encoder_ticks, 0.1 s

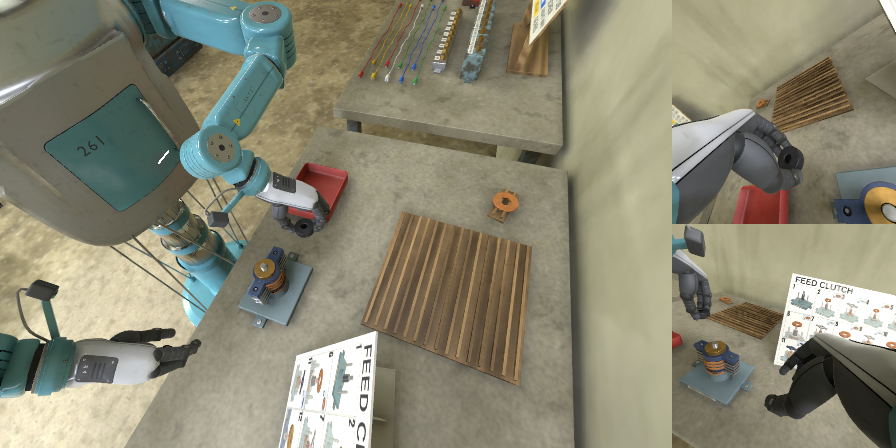R joints 27 63 -28 118 69 -51 39, 454 -229 150, -5 50 -87, 99 14 2, 22, tips 15 21 124, 16 73 125, 6 44 75. L joints 87 11 -93 90 49 -100 113, 519 48 149, 0 -1 -100, -82 -58 1, 30, tips 15 -23 124, 21 -69 125, 4 -67 125. Torso joints 371. Base. Camera 769 -185 638, -33 45 -83, 87 48 -9
2351,2763,1727,3391,2832,1463,2494,22,15,21,124,16,73,125,6,44,75,3042,2172,986,3074,2610,906,3338,30,15,-23,124,21,-69,125,4,-67,125,371,0,0,2048

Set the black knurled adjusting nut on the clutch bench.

2351,2763,1727,3391,2831,1463,2494,22,15,21,124,16,73,125,7,44,74,3033,2270,975,3108,2580,982,3257,15,17,-46,117,20,-54,121,5,-61,123,371,0,0,2048
